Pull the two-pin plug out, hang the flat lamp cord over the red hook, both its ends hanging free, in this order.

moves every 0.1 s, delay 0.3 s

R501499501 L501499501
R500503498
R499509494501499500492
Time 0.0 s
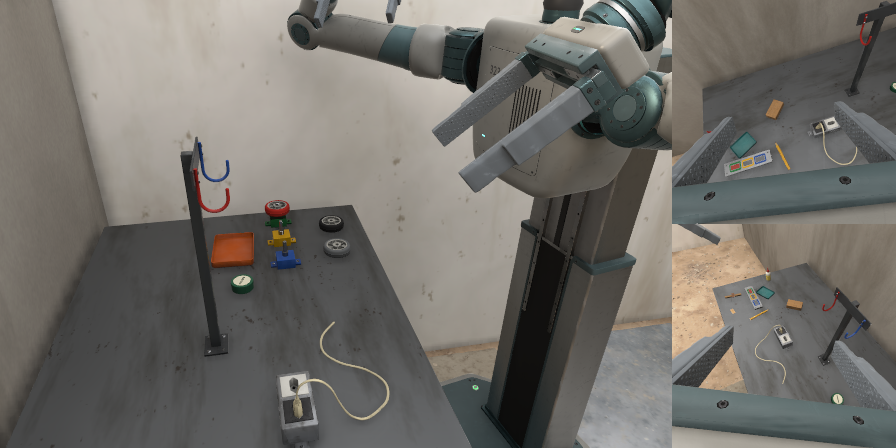C529 R507523498479562424406509533128e483537601 L530543374425566497499503600128e651521334

R497522485502497500500
R495534476503495501494
R493545468504494501500
R492551464505494501494
R491553462505493501500
R491554462505493501493
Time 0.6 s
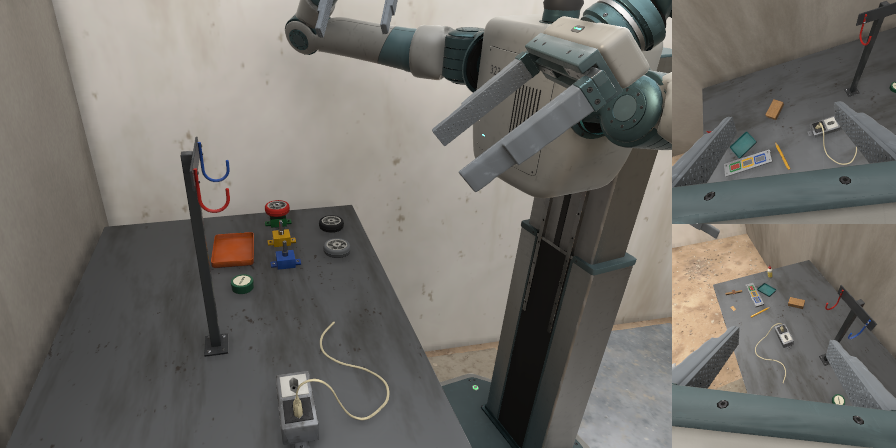C529 R506529494481563425405509531114e481541598 L530543374425566497499503600128e651521334

R491555462504493501500
R492556462504493501494
R492556462505493501500
R491555462505493502494
R490555462505493502500
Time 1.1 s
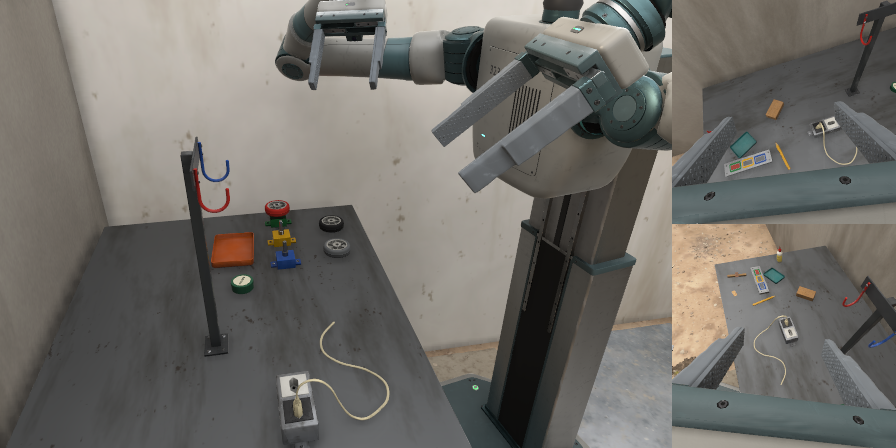C529 R502551478488568428403506522101e475556584 L530543374425566497499503600128e651521334

R490555462505493502493
R490555462505494501500
R491555462505494501494
R490555463504494501500
R490555463504493501494
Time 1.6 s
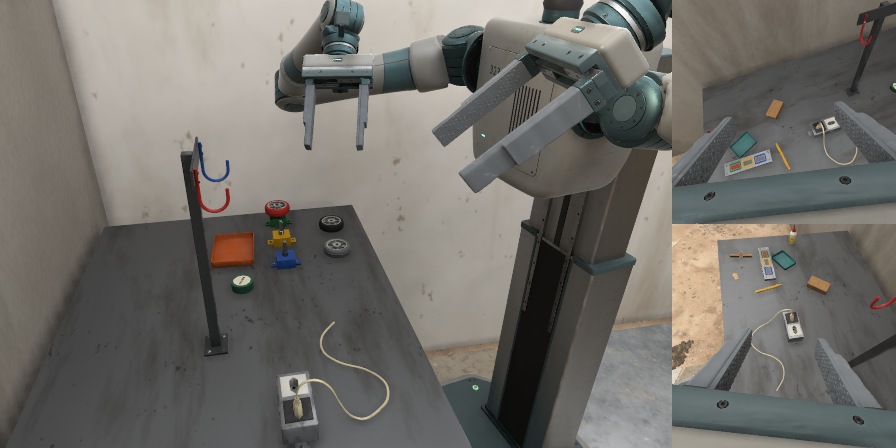C529 R498573463494573432401503512082e473574571 L530543373425566497499503600128e651521334

R489555463505493502500
R489555462505493502494
R489555462505493502500
R489555462505493501494
R489555463505494501500
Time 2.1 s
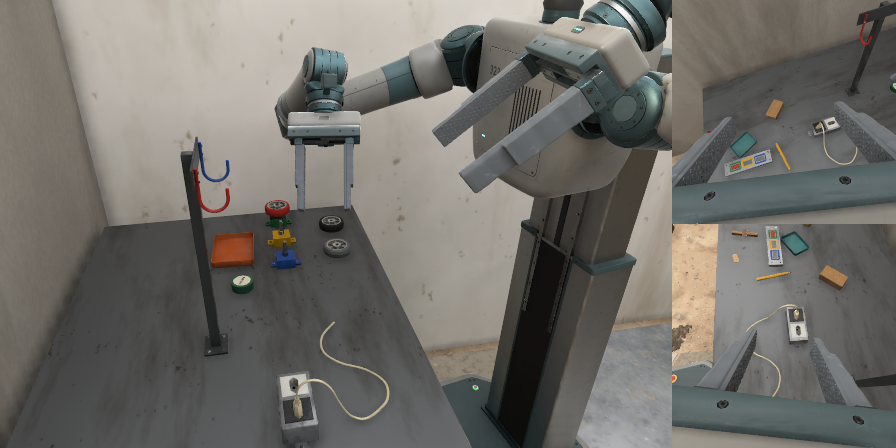C529 R494598445501578437400502501070e475588559 L530543373425566497498503600128e651521334

R489554463504494501495
R489553464504494502500
R489551464504494502500
R489548465504495501500
R489545465503496501500
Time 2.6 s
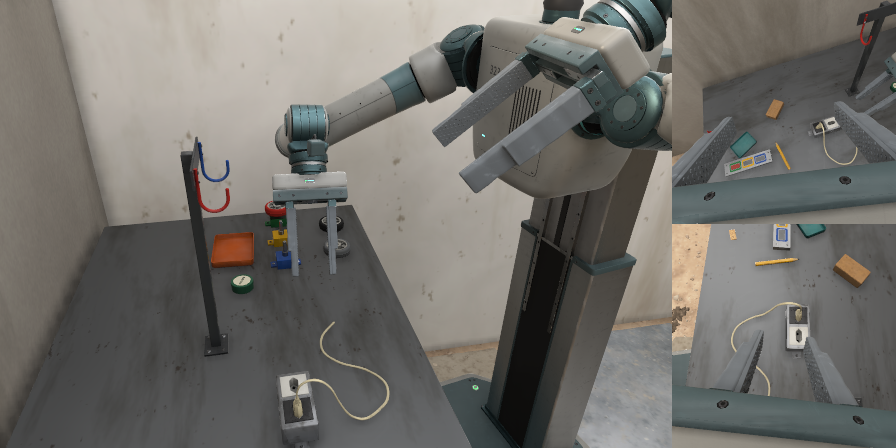C529 R489622429506583444400501491053e479597545 L530543373425566497498503600128e651521334

R489541467503496501500
R489538468502497501497
R491531473501498501500
R493522480501499501500
R495512488
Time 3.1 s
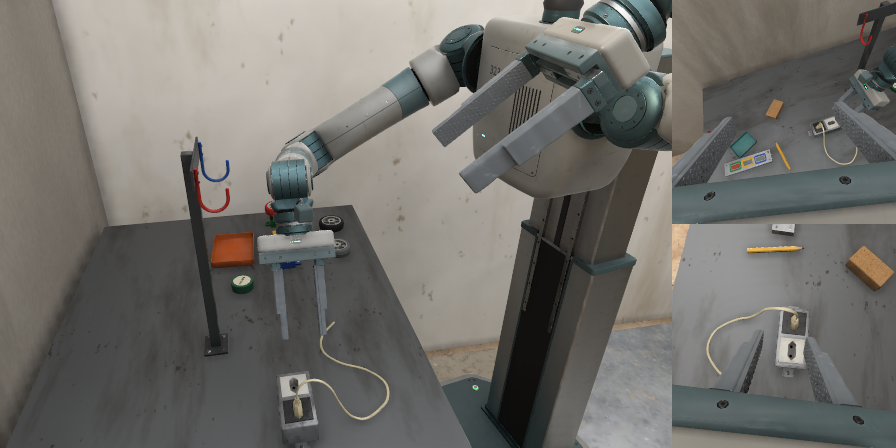C529 R485640415509585449401501484053e482602531 L530543373425566497498503600128e651521334

R497505495500500501500
R499501499
hold
hold
hold
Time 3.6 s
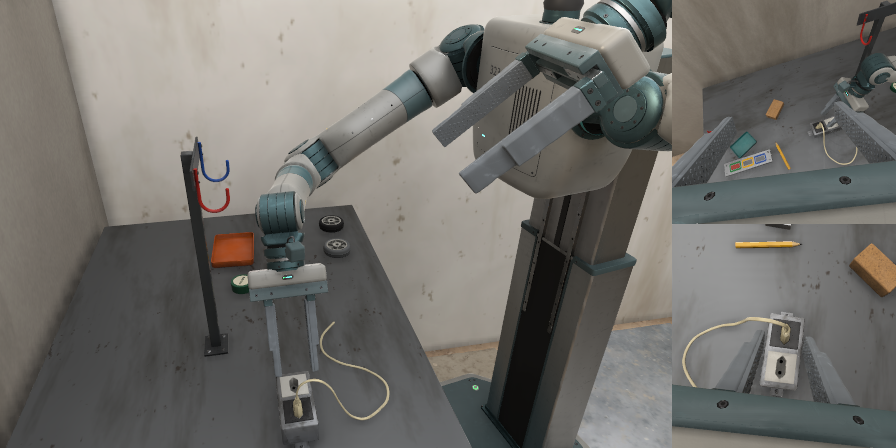C529 R483651405510587451402501481050e485603522 L530543373425566497499503600128e651521334

hold
R500498502
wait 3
R501499501500500500497
R501502500500500500497
R501506497500500500496
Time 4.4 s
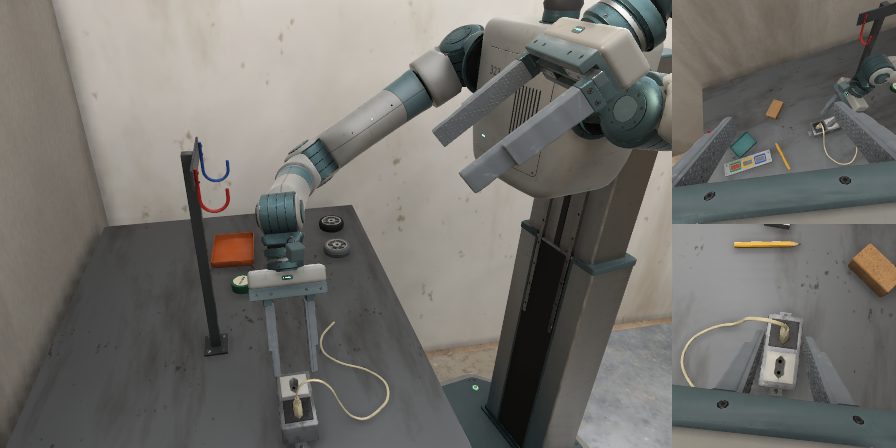C529 R482651405510587451402500481050e485604522 L530543373425566497499503600128e651521334

R502512494
R502518491500500500495
R502521489
R502521489500500500497
R502519490
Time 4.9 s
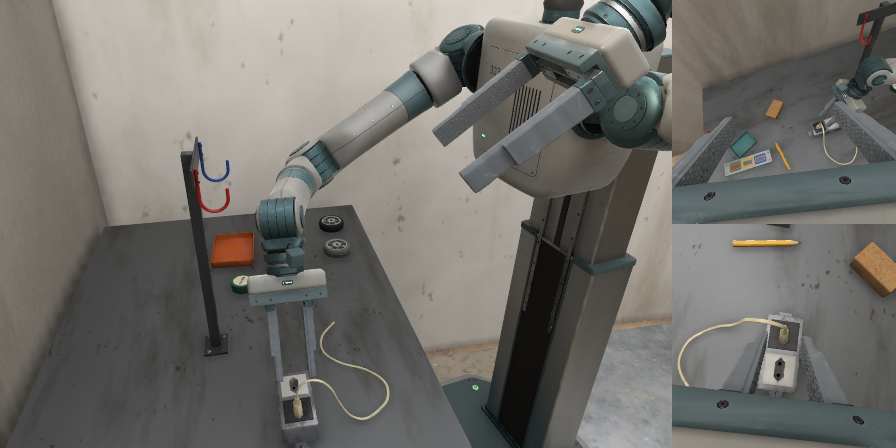C529 R482654404510587451402500481038e485604521 L530543373425566497499503600128e651521334

R502517491
R502513494
R502508496
R501504499
R501501500
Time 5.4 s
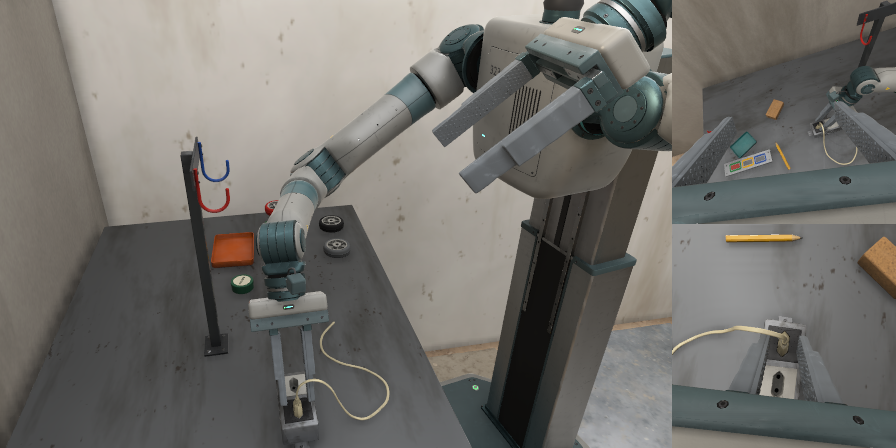C529 R483663399510587451402501481035e489607517 L530543373425566497499503600128e651521334

hold
R501499501499500500465
hold
hold
hold
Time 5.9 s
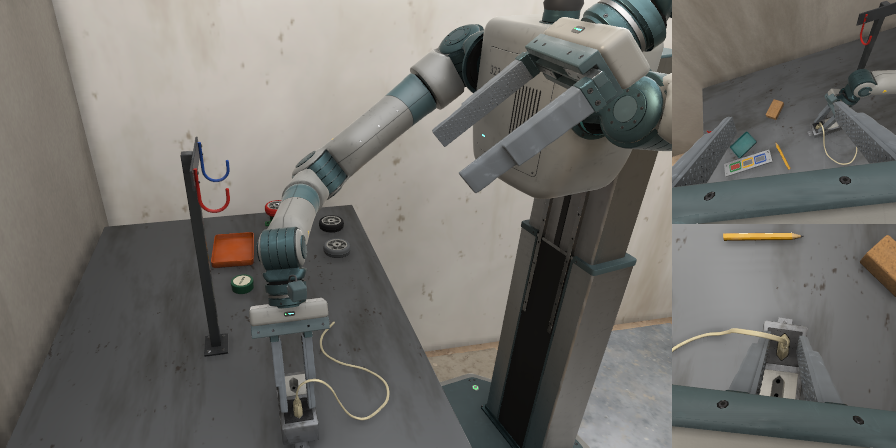C529 R483664398510587451402500481035e490608515 L530543373425566497499503600128e651521334

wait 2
R501497501
R501494501
R500489501
R500483501500500501500
R500477501
R501473501
R501476502
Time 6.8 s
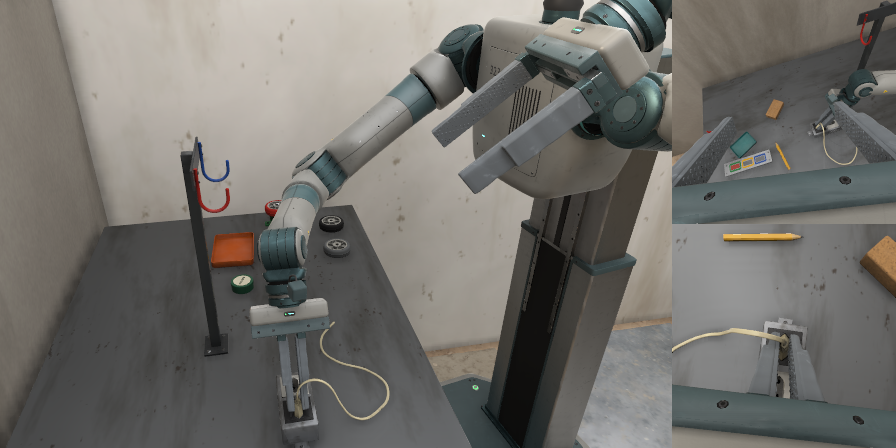C529 R483664398510587451402500481012e490608516 L530543373425566497499503600128e651521334

R501482502
R500486501
R500490501
R500493502
R501496502
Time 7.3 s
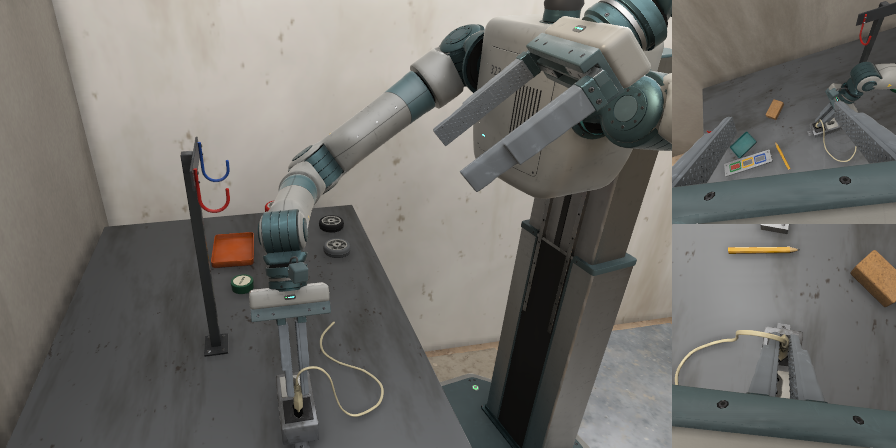C529 R483656398509587451402499481012e487604516 L530543374425566497499503600128e651521334

hold
hold
hold
R500493502500502500500
R499486503500506500500
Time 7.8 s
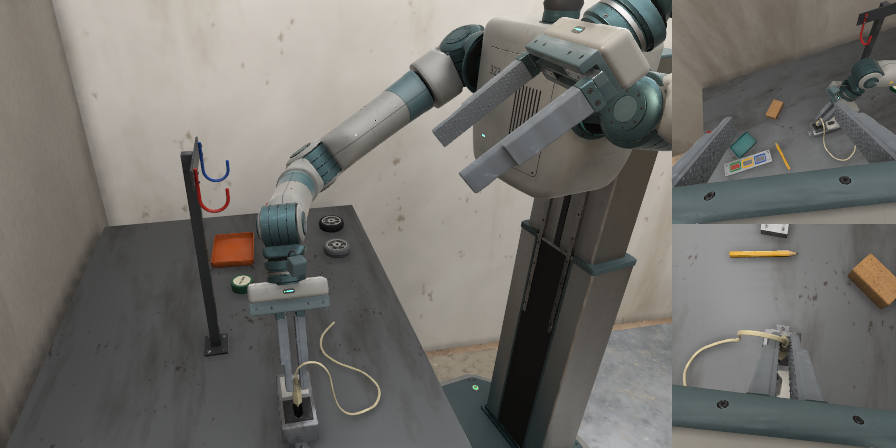C529 R483653398509587451402500481012e486603516 L530543373425566497499503600128e651521334

R497473505500512500500
R496464506499517501500
R495455507499521501500
R494452508499523501500
R493450509499524501500
R493449511499524501500
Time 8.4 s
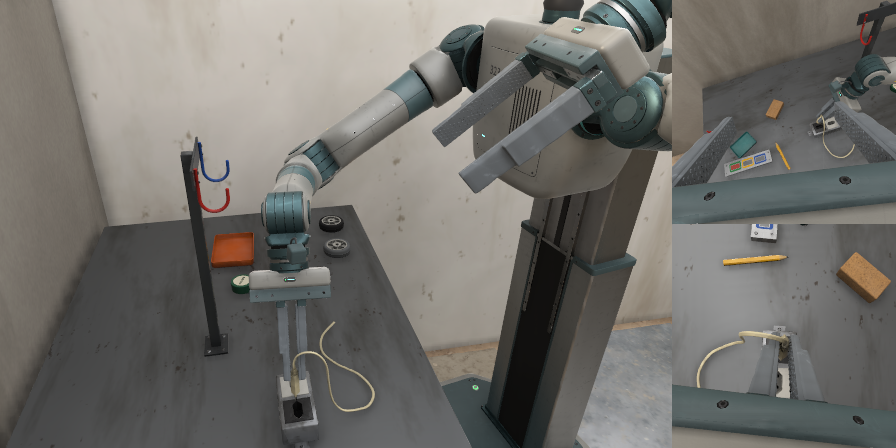C529 R482646399504587450400499492012e485601517 L530543373425566497499503600128e651521334

R493449512498524501500
R493449514499524501500
R492449516499524501500
R492449518499524501500
R491449519499525500500
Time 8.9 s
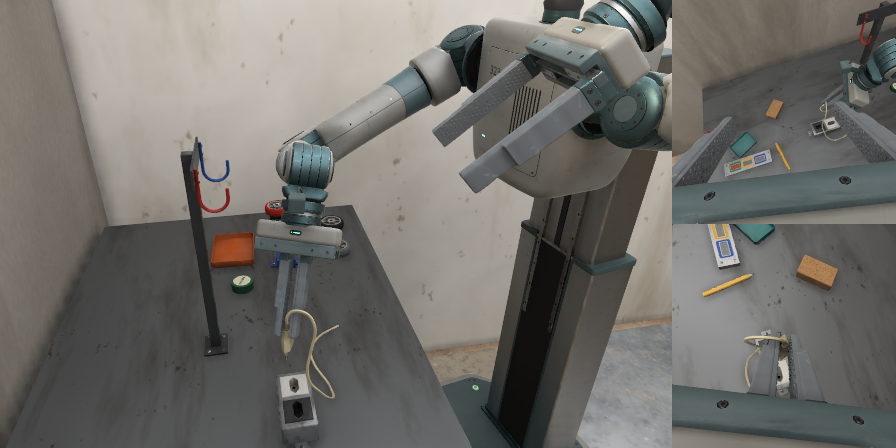C529 R479626402485586450403498525012e482596516 L530543373425566497499503600128e651521334

R491449521499525501500e488464491
R491449522499525501500e483450495
R490449523499524501500e480438500
R490450525499524500500e482434501
R490450526499524500500e486432500
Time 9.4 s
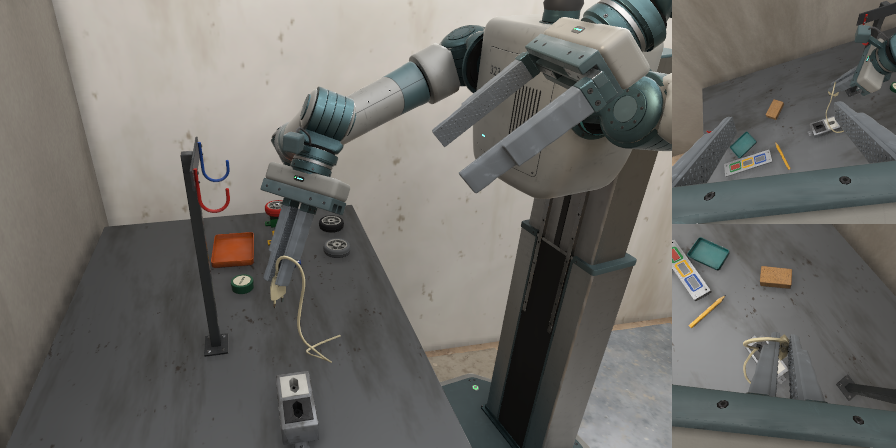C529 R476605409468584457418498557012e479586512 L530543373425566497499503600128e651521334

R491450526499524500500e489431502
R491450526499524501500e493428501
R490450525499525501500e497427502
R488450524499524501500e501428503
R484454519499522500500e505430503
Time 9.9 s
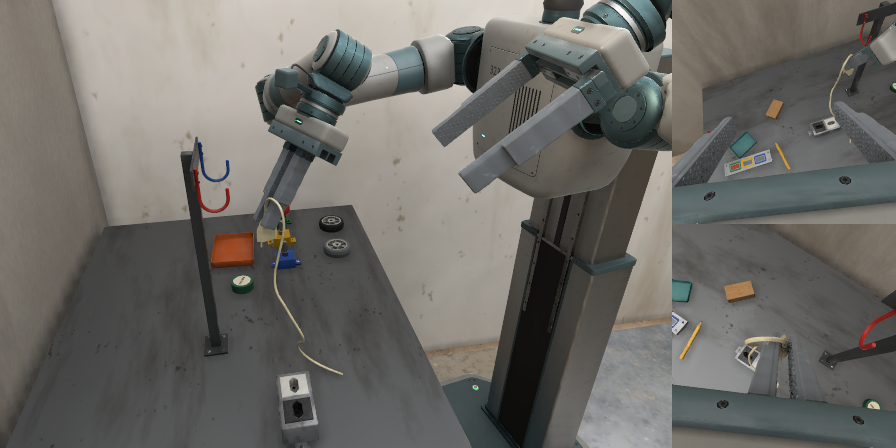C529 R471585419454583469443499582012e472560513 L530543373425566497499503600128e651521334

R481459514499519500500e508435503
R482469508499514500500e508451502
R486479504499509500500e507467500
R492489501
R496494501
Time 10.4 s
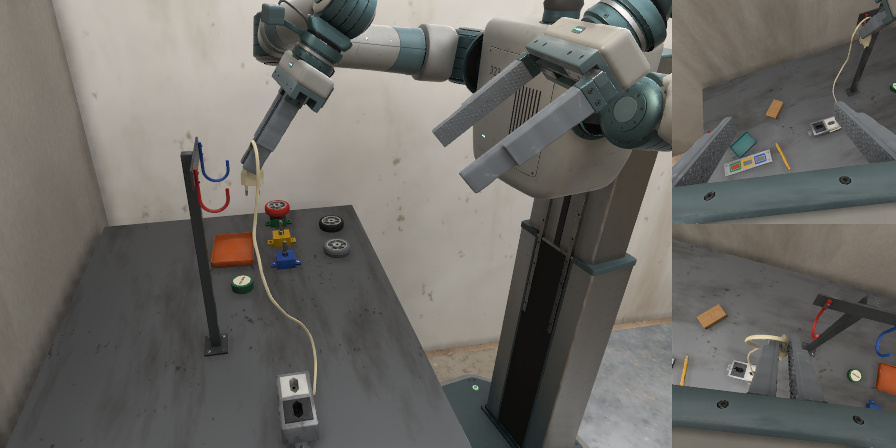C529 R465566427445582485472500596012e472530514 L530543373425566497499503600128e651521334

R499497501500500501500
hold
R501499502
hold
hold
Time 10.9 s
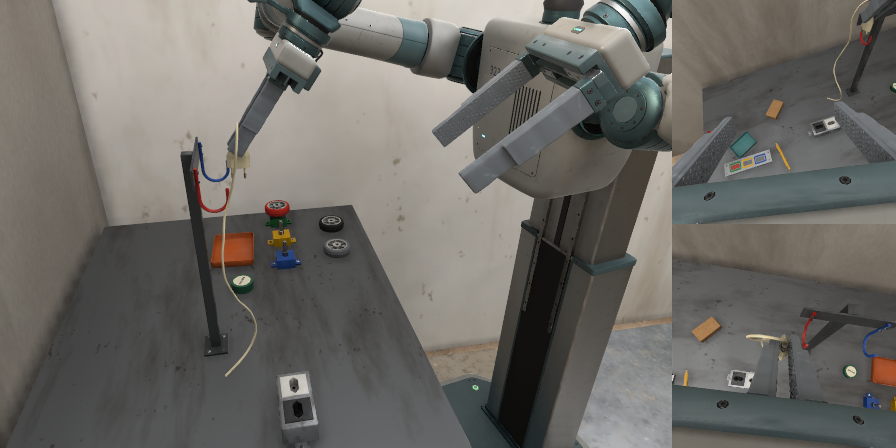C529 R461561427445582489480500598012e474521515 L530543373425566497499503600128e651521334

hold
hold
hold
hold
hold
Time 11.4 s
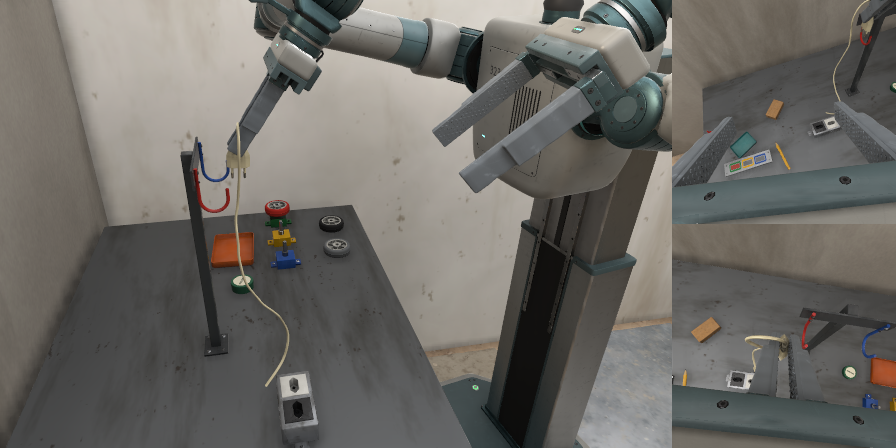C529 R461560427444582489480500598012e474521515 L530543373425566497499503600128e651521334

hold
hold
hold
hold
hold
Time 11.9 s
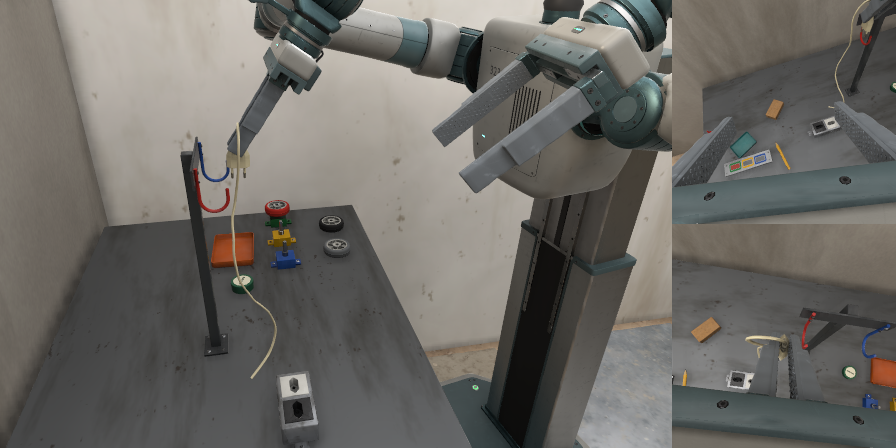C529 R461561427444582489480500598012e474521515 L530543373425566497499503600128e651521334

hold
hold
hold
hold
hold
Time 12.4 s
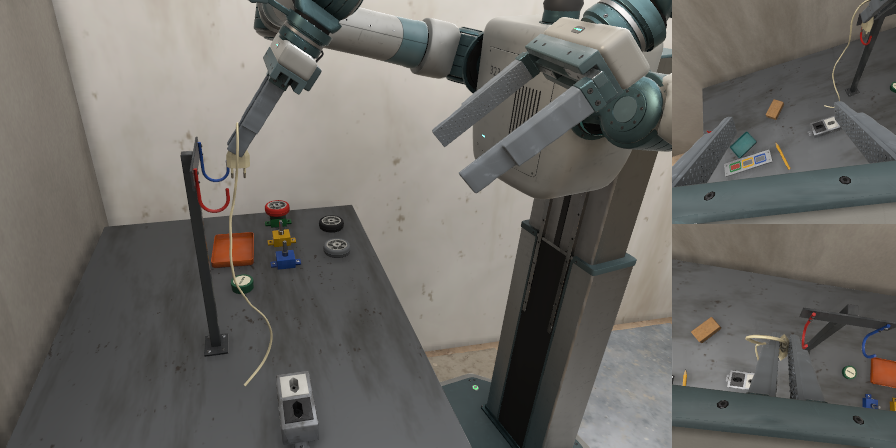C529 R461561427444582489480500598012e474521515 L530543373425566497499503600128e651521334

hold
hold
hold
hold
hold
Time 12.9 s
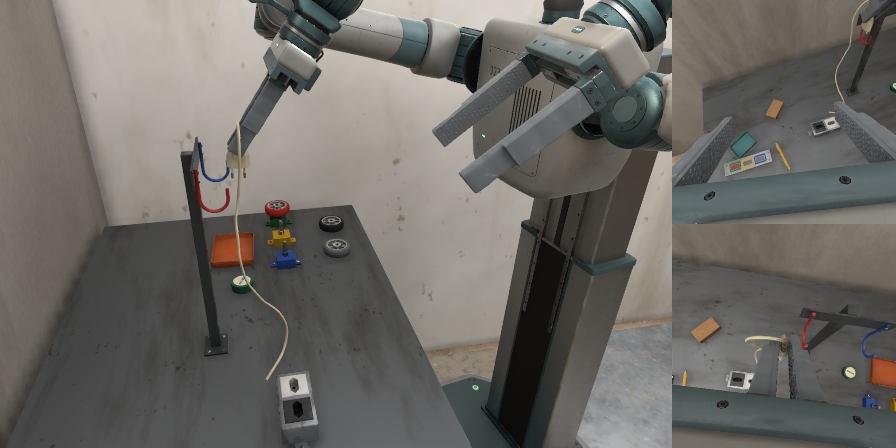C529 R461561427444582489480500598012e474521515 L530543373425566497499503600128e651521334

hold
hold
hold
hold
hold
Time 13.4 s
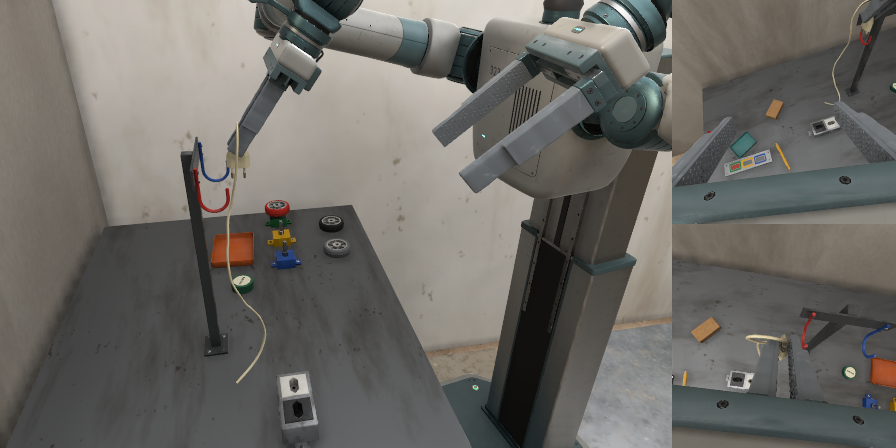C529 R461561427444582489480500598012e474521515 L530543373425566497499503600128e651521334

hold
hold
hold
hold
hold
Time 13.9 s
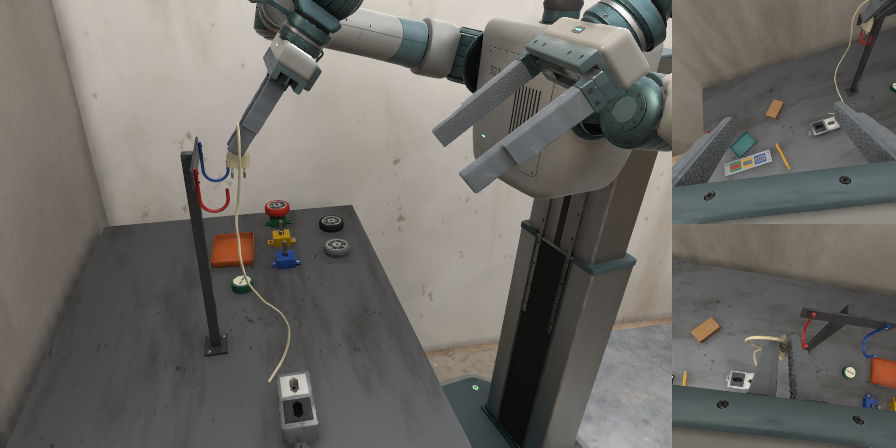C529 R461561427444582489480500598012e474521515 L530543373425566497499503600128e651521334

hold
hold
hold
hold
hold
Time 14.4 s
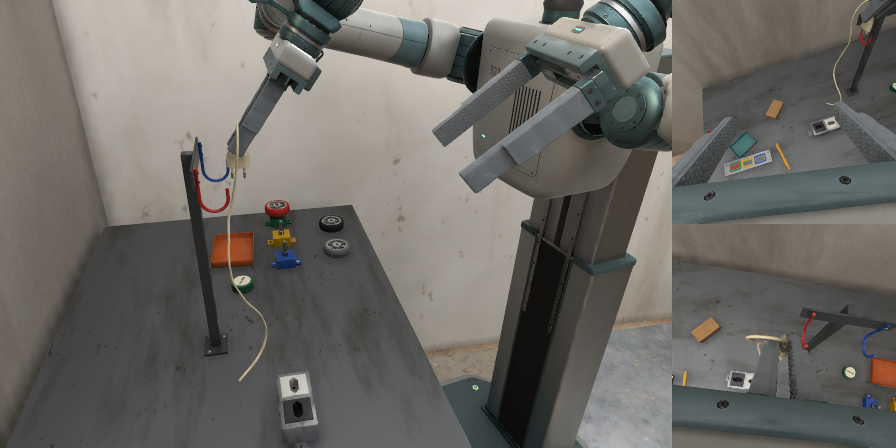C529 R461561427444582489480500598012e474521515 L530543373425566497499503600128e651521334

hold
hold
hold
hold
hold
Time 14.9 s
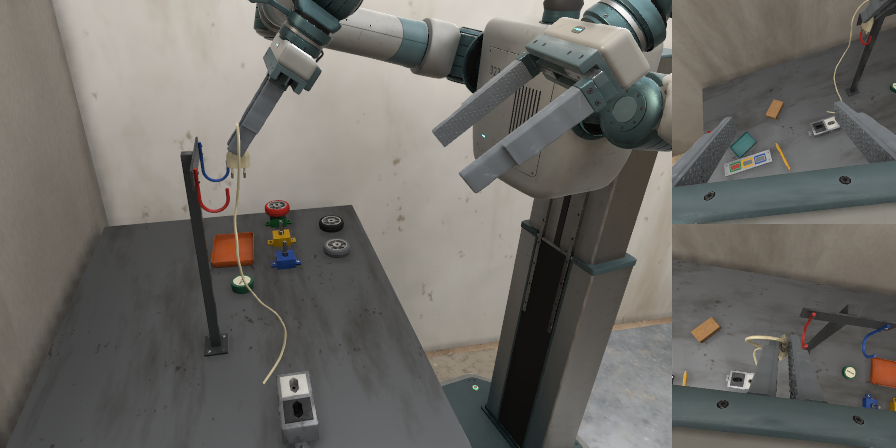C529 R461561427444582489480500598012e474521515 L530543373425566497499503600128e651521334

hold
hold
hold
hold
hold
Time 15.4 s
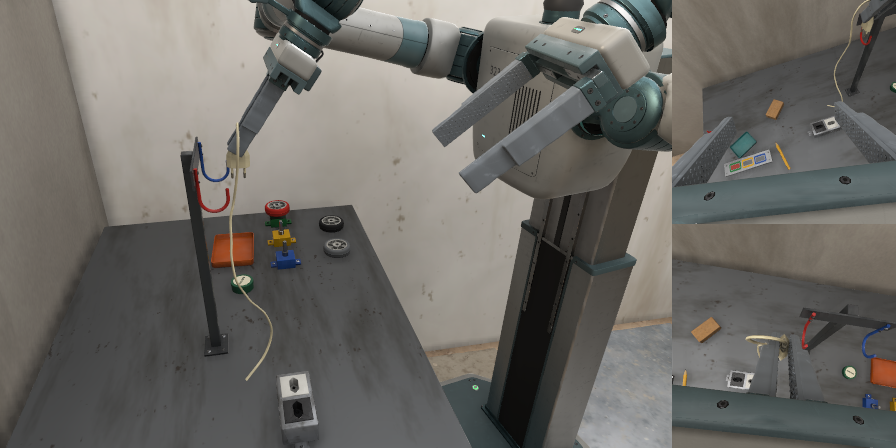C529 R461561427444582489480500598012e474521515 L530543373425566497499503600128e651521334

hold
hold
hold
hold
hold
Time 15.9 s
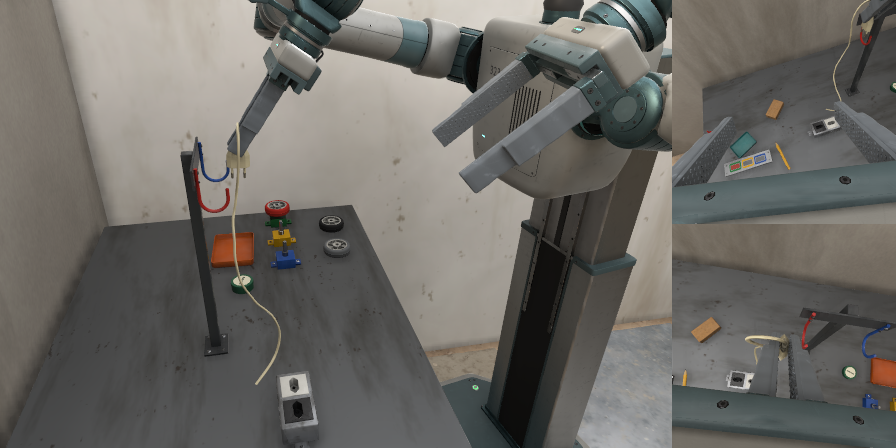C529 R461561427444582489480500598012e474521515 L530543373425566497499503600128e651521334

hold
hold
hold
hold
hold
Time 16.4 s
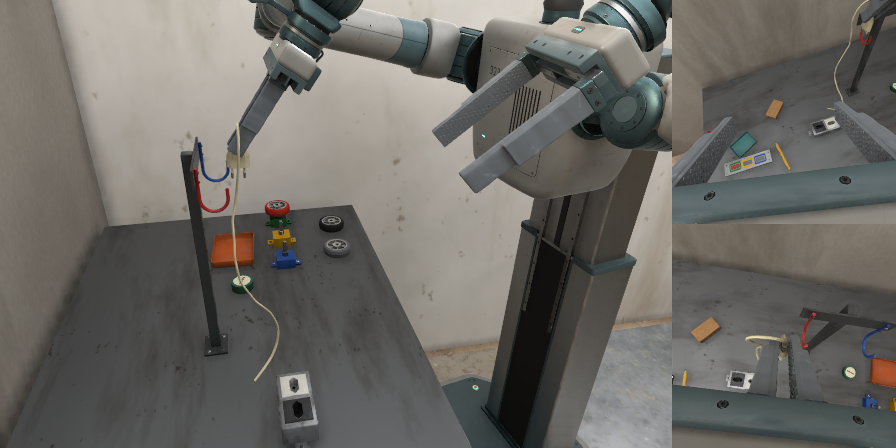C529 R461561427444582489480500598012e474521515 L530543373425566497499503600128e651521334

R497499504500501500500e500497502
R492499508500502500500e500492507
R484499516500504500500e500483517
R479500524499504500500e500478526
R478500533499504500500e498482533
R481501539
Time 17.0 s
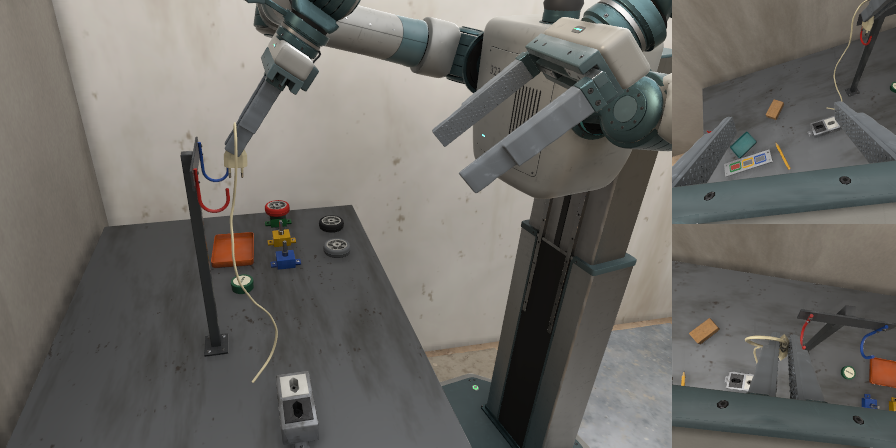C529 R460561428444582490481500598012e474520515 L530543373425566497499503600128e651521334

R485504542500502500500
R489508542
R491517538
R493525531
R494535521
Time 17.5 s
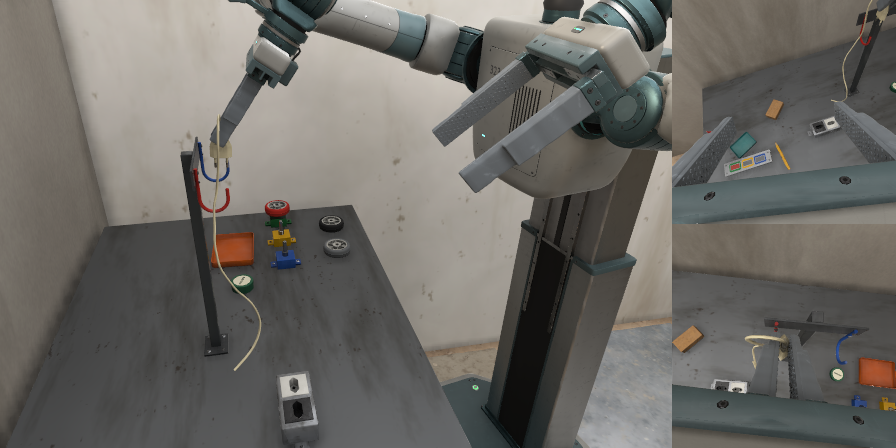C529 R451562442443582491486501599012e472515529 L530543374425566497499503600128e651521334

R495541513
R496545506
R497546503e495525500
R498547502
R498547501
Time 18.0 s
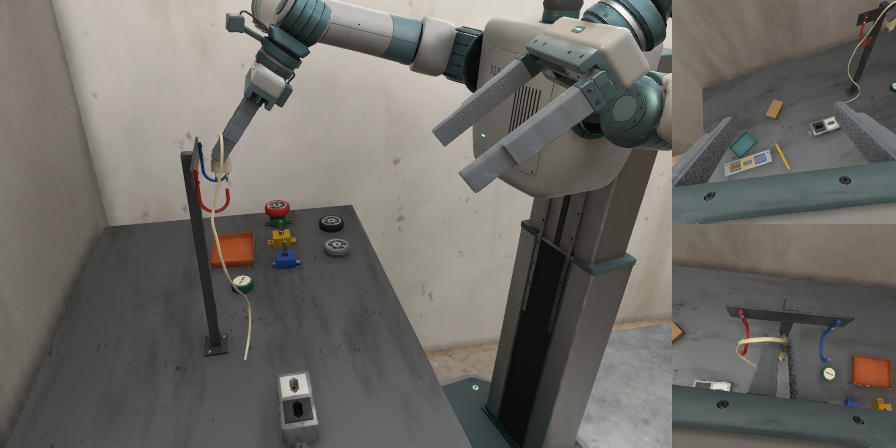C529 R448574452443582492486500599012e469522540 L530543373425566497499503600128e651521334

R499548501500500501500
R500549501499500502500
R503550500499500504500
R505552499499500506500
R507551498499500507500e499533488
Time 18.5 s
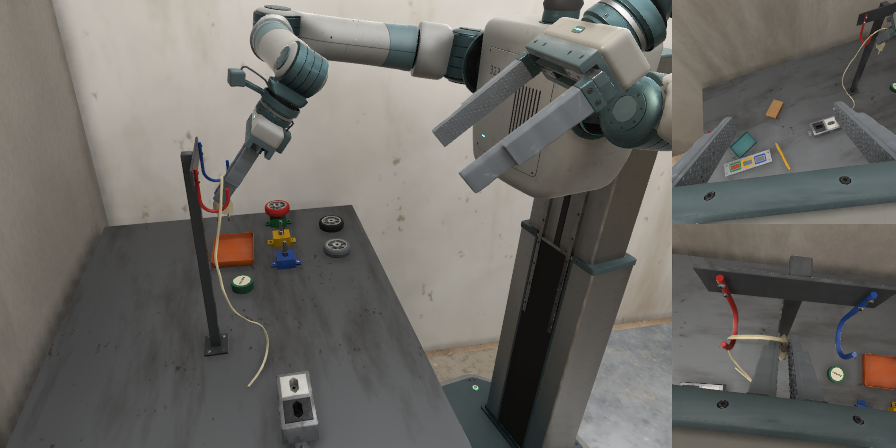C529 R447594452443582492486500599012e467533540 L530543373425566497499503600128e651521334

R507551496499500507500e500533487 Le498499500
R506549494499499505500e502534485
R505548492499499504500e503534484
R503547491e504532483
R502545489499500502500
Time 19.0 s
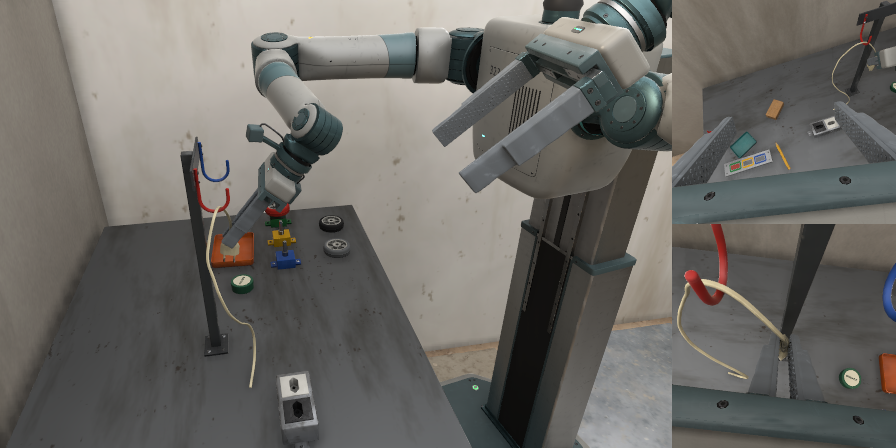C529 R449616451436576492487500599012e467547537 L530543373425566497499503600128e651521334

R501542488
R500538488
R501530490
R501522494
hold
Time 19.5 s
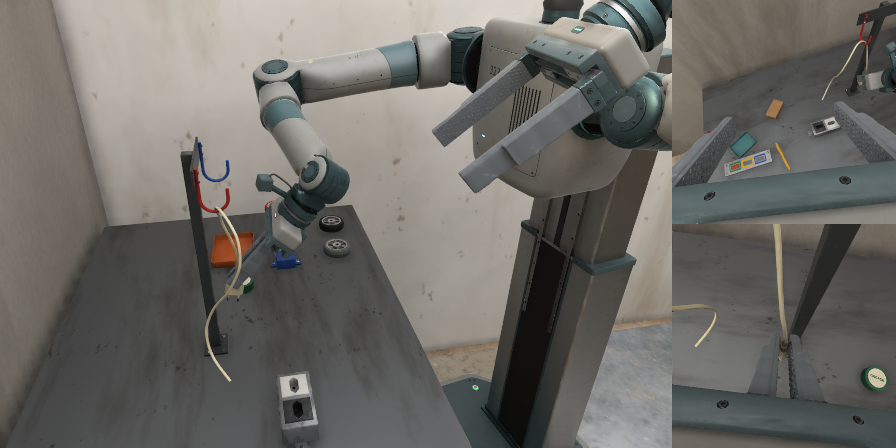C529 R449635446434574491486500599012e468561530 L530543373425566497499503600128e650521334

R501505500
hold
hold
hold
hold
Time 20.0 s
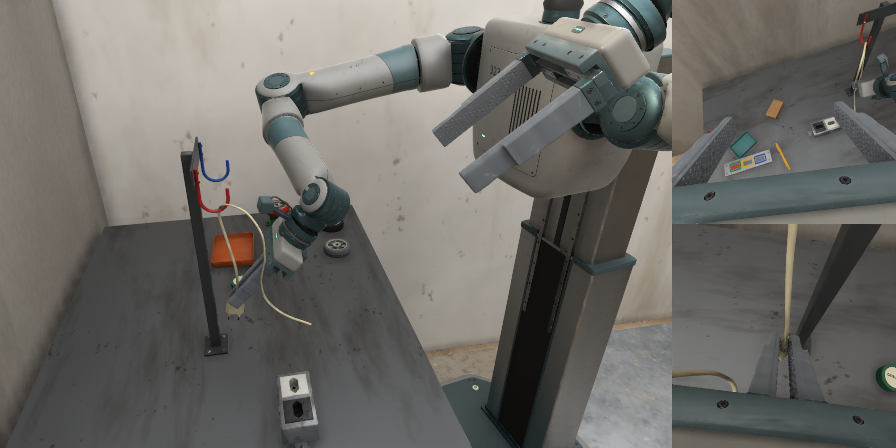C529 R449643443434574491486500599012e470567527 L530543373425566497499503600128e651521334

hold
hold
hold
hold
hold
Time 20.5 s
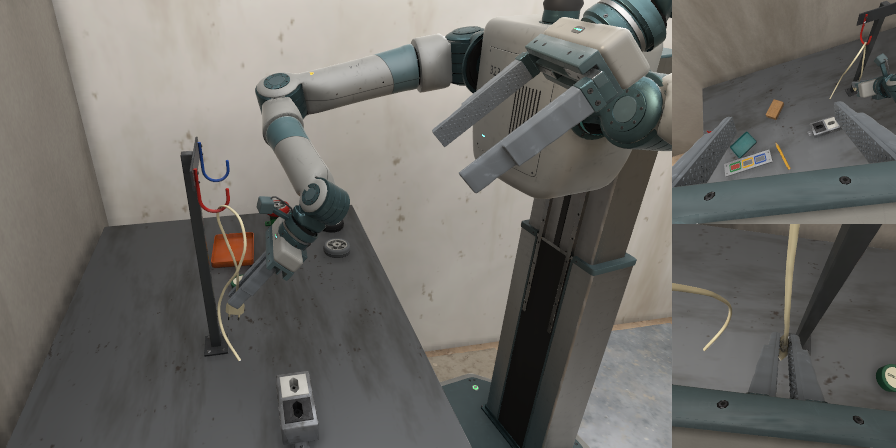C529 R449643443434574491486500599012e470567527 L530543373425566497499503600128e651521334

hold
hold
hold
hold
hold
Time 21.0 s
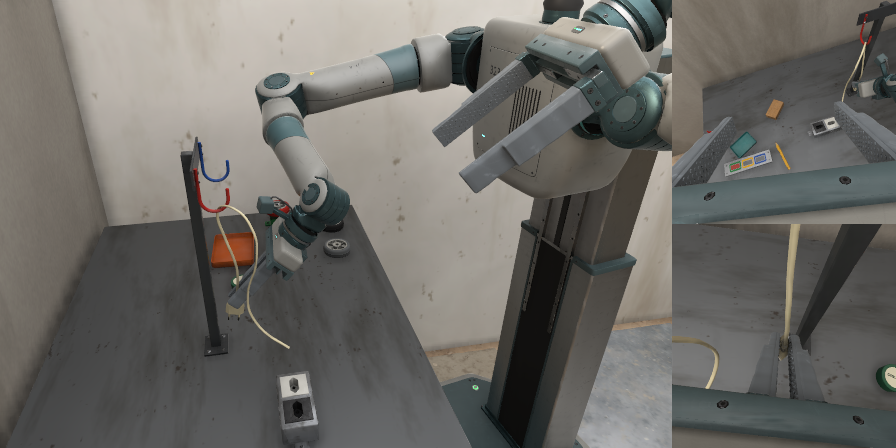C529 R449643443434574491486500599012e470567527 L530543373425566497499503600128e651521334

hold
hold
hold
hold
hold
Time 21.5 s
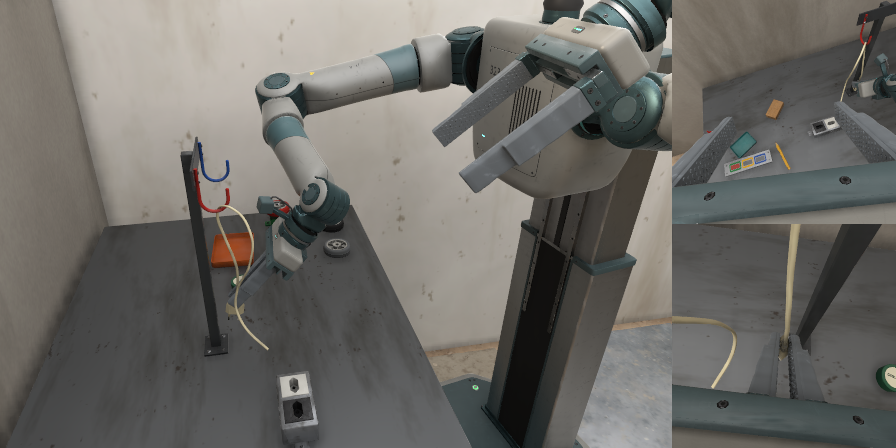C529 R449643443434574491486500599012e470567527 L530543373425566497499503600128e651521334

hold
hold
hold
hold
hold
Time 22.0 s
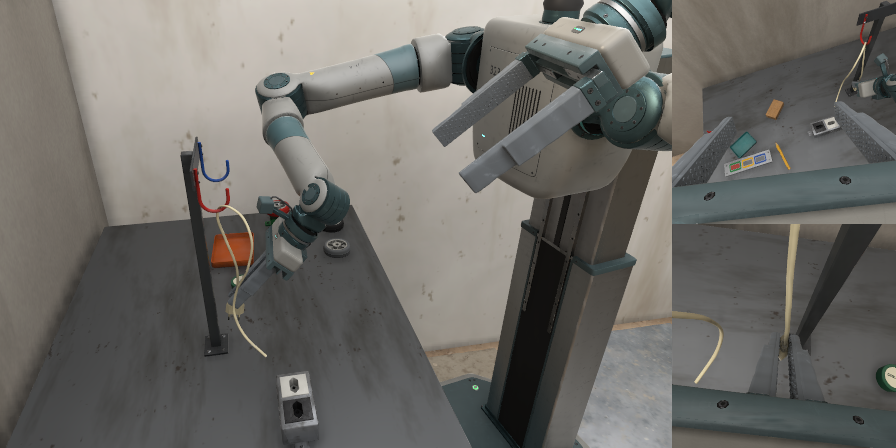C529 R449643443434574491486500599012e470567527 L530543373425566497499503600128e651521334

hold
hold
hold
hold
hold
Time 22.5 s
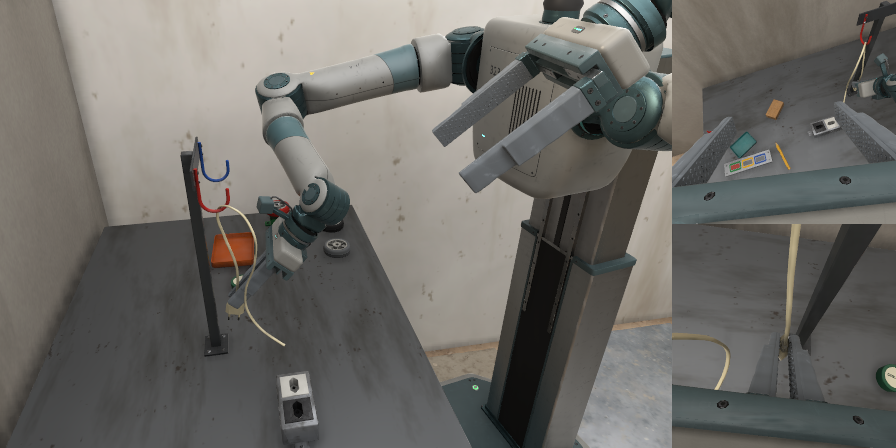C529 R449643443434574491486500599012e470567527 L530543373425566497499503600128e651521334

hold
hold
hold
hold
hold
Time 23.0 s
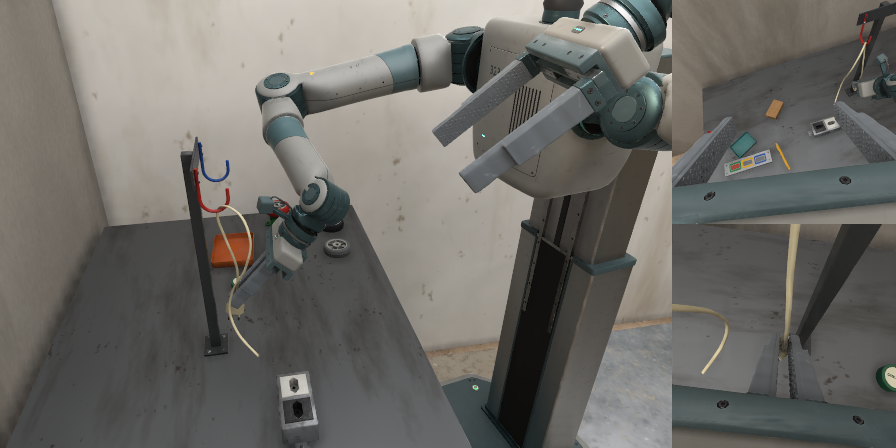C529 R449643443434574491486500599012e470567527 L530543373425566497499503600128e651521334

hold
hold
hold
hold
hold
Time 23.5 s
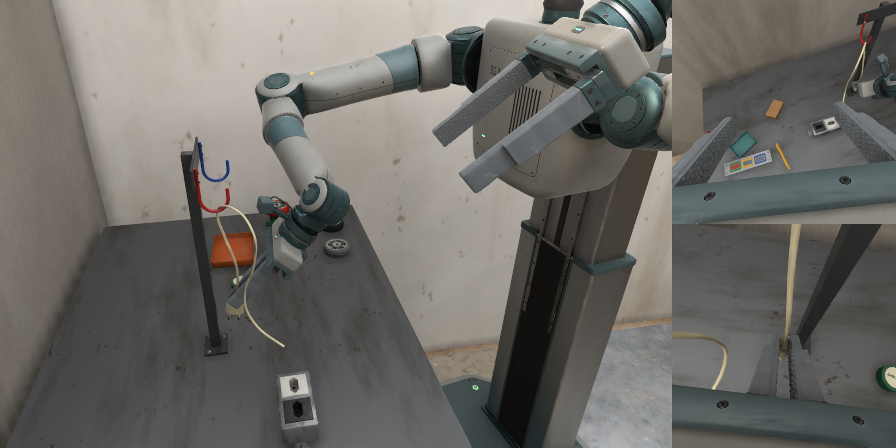C529 R449643443434574491486500599012e470567527 L530543373425566497499503600128e651521334

hold
hold
hold
hold
hold
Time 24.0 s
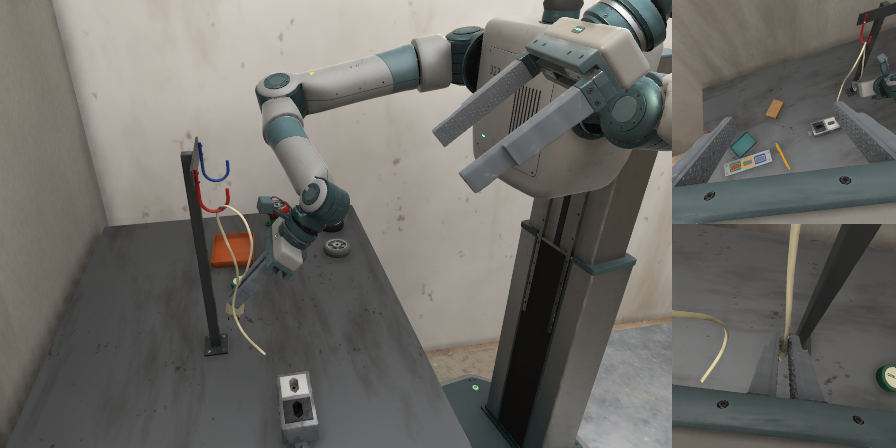C529 R449643443434574491486500599012e470567527 L530543373425566497499503600128e651521334

hold
hold
hold
hold
hold
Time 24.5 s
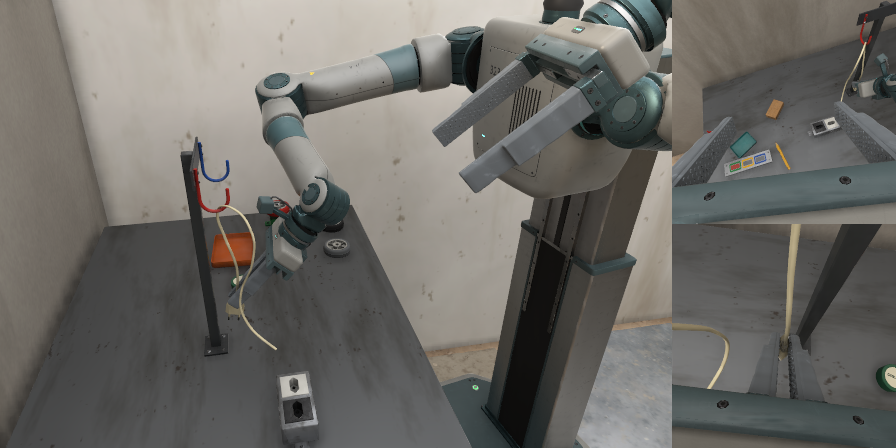C529 R449643443434574491486500599012e470567527 L530543373425566497499503600128e651521334

R500499501500500500540
R500499501500500500540
R500499501500500500540
R501499501500500500522
hold
hold
